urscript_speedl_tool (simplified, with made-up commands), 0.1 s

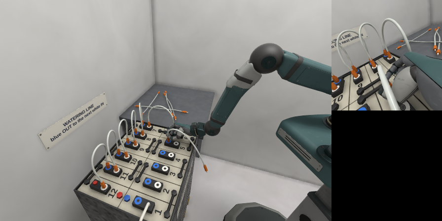R 1 564 619, -81 49 -32, -37 0 93, 0, tips 19 38 105, 19 54 109, 7 45 63. Base. Camera 1479, 0 54 84, 100 1 0

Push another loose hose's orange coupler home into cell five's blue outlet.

speedl(in_tool([0.003, 0.000, 0.005, 0.00, 0.00, 0.00]), a=5)
rq_move(255)
set_thumb([-0.020, -0.140, 0.060])
set_index([-0.030, 0.160, 0.075])
set_middle([0.000, 0.000, 0.025])
set_base([0.000, 0.000, 0.00])
